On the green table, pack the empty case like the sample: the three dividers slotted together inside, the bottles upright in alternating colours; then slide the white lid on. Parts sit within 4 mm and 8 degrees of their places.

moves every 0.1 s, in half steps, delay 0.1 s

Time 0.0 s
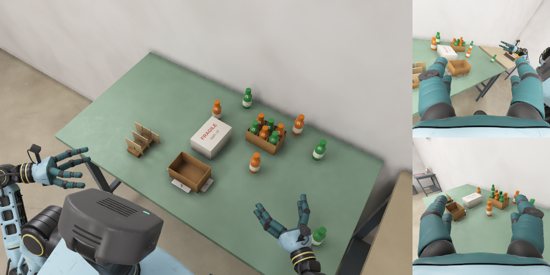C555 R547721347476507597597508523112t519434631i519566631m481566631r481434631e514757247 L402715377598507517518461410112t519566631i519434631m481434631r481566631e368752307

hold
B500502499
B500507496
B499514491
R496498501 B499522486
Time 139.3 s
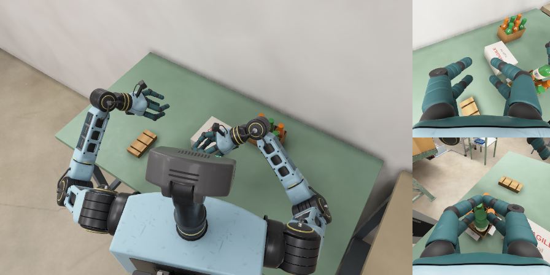C555 R488739406415553497497500600000t519496630i519509630m481517631r481482631e573741350 L453729449572557539547500412030t519523631i519477631m481476631r481524631e391738367

hold
R502498496
L502498496
L505498496
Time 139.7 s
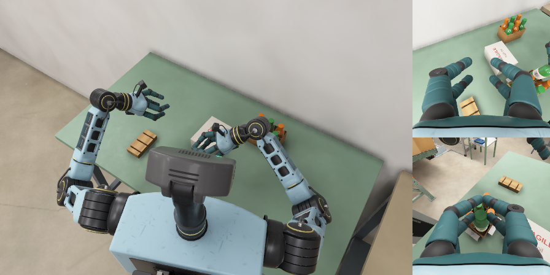C555 R488739406415553497497500600000t519496630i519509630m481517631r481482631e574741349 L453729449572557539547500412030t519523631i519477631m481476631r481524631e391738367

Ri500496499
hold
hold
hold
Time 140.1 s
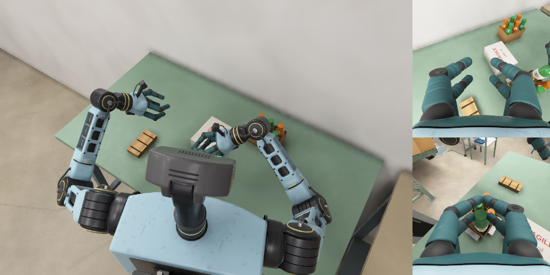C555 R488739406415553497497500600000t519496630i519509631m481517631r481482631e574741349 L454729449572557539547500412030t519523631i519477631m481476631r481524631e391738367

hold
R502500499
R503502500
R501504502
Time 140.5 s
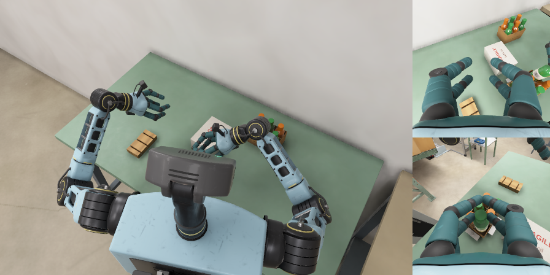C555 R488739406415553497497500600000t519496630i519509631m481517631r481482631e574741349 L454728449572557539547500412030t519523631i519477631m481476631r481524631e391738367

hold
R500504500
R502504499
R502506499
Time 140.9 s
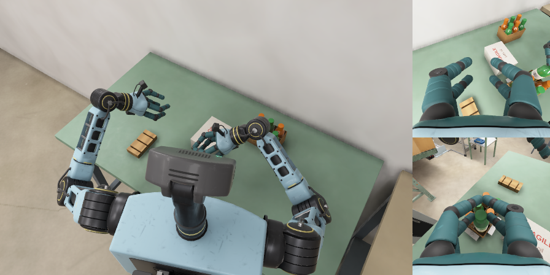C555 R488740407415553497497500600000t519496630i519509631m481517631r481482631e573742349 L454728449572557539547500412030t519523631i519477631m481476631r481524631e391738367

R502508499
R502510499
R503512497
hold
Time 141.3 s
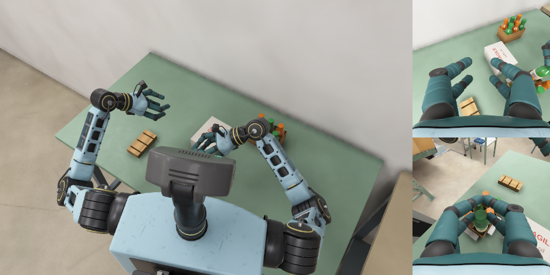C555 R488741407415553497497500600000t519496630i519509631m481517631r481482631e573742349 L454728449572557539547500412030t519523631i519477631m481476631r481524631e391738367

R502506496
hold
hold
R502498499
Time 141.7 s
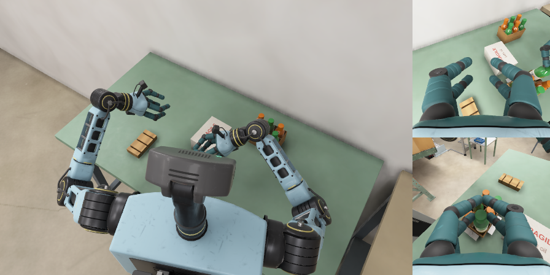C555 R488742407415553497497500600000t519496630i519509631m481517631r481482631e573742349 L454728449572557539547500412030t519523631i519477631m481476631r481524631e391738367

hold
hold
hold
hold
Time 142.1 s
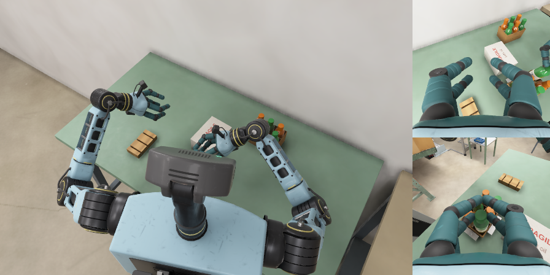C555 R488742407415553497497500600000t519496630i519509631m481517631r481482631e573742349 L454728449572557539547500412030t519523631i519477631m481476631r481524631e391738367

hold
R502498496
hold
R503498497
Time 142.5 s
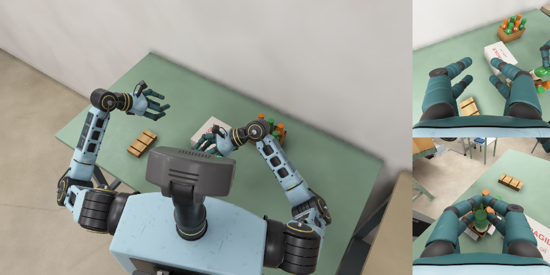C555 R488742407415553497497500600000t519496630i519509631m481517631r481482631e573742349 L454728449572557539547500412030t519523631i519477631m481476631r481524631e391738367

R503498497
hold
hold
R502516496
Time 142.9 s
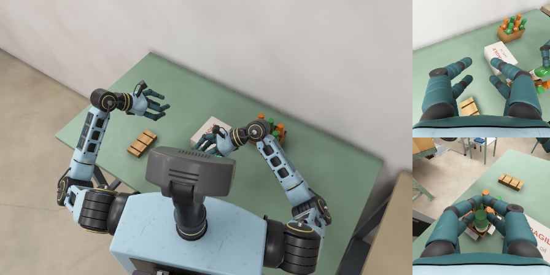C555 R489742407415553497497500600000t519496630i519509631m481517631r481482631e573742349 L454728449572557539547500412030t519523631i519477631m481476631r481524631e391738367

R502534496
R502556496
R502566499
R500558497
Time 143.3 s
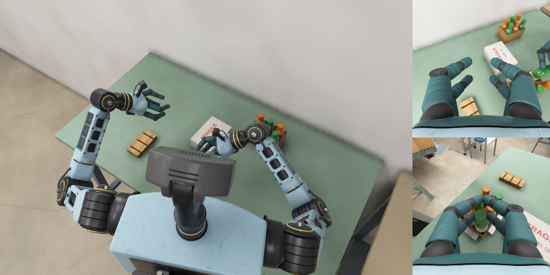C555 R489749407415553497497500600000t519496630i519509631m481517631r481482631e573744346 L454728449572557539547500412030t519523631i519477631m481476631r481524631e391738367

R500542497
R502522496
hold
Ri500497499
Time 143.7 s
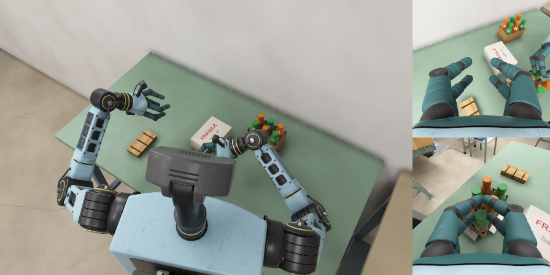C555 R488756407415553497497500600000t519496630i519509631m481517631r481482631e573746344 L454728449572557539547500412030t519523631i519477631m481476631r481524631e391738367

hold
hold
Rt500499500i500499499m500496499r500504499
Rt500491501i500506500m500500499r500500499
Rt500483501i500514501m500505500r500496500
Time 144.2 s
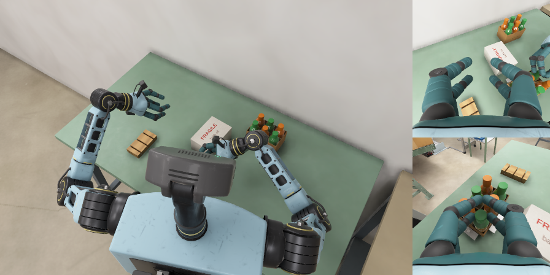C555 R489756407415553497497500600001t519493631i519510630m481517631r481481631e573746344 L454728449572557539547500412030t519523631i519477631m481476631r481524631e391738367

Rt500482500i500516500m500506500r500495500
Ri500511500m500506500
Rm500503500
Rt500499500
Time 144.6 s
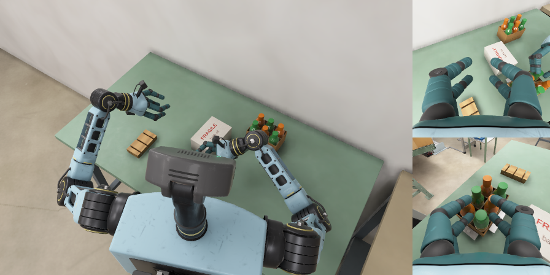C555 R489756407415553497497500600033t519475631i519525631m481523631r481477631e573746344 L454728449572557539547500412030t519523631i519477631m481476631r481524631e391738367

hold
Ri500499500 L509502495498498501500
Rt500501500 L522510492495494504500
R502490499 L544522487494488508500
R502472499 L568536482489480512500
